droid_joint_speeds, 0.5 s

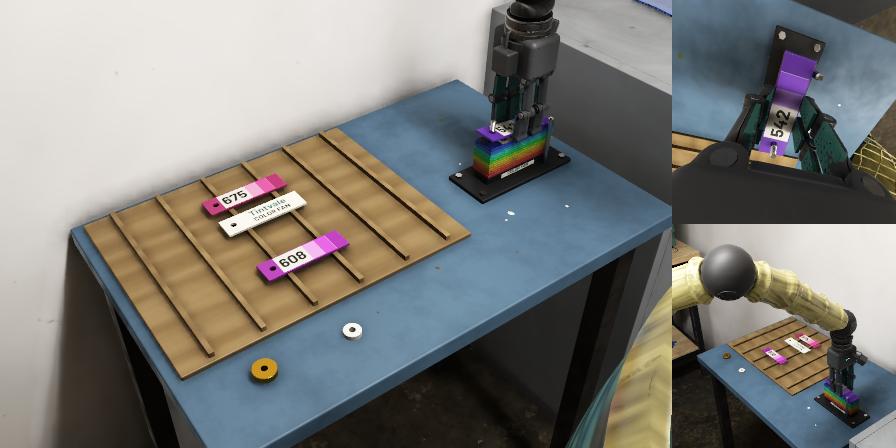R joints 142 59 -1 91 -60 -51 103, 645 -697 876, -1 -1 -100, -98 21 0, 35. Torso joints 661. Base. Camera 133 187 1500, 55 -53 -64, -71 -70 -3

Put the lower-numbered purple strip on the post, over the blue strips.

[0.00, 0.00, 0.00, 0.01, 0.00, 0.01, 0.00, 0.55, 0.000, 0.000, 0.000, 0.000]
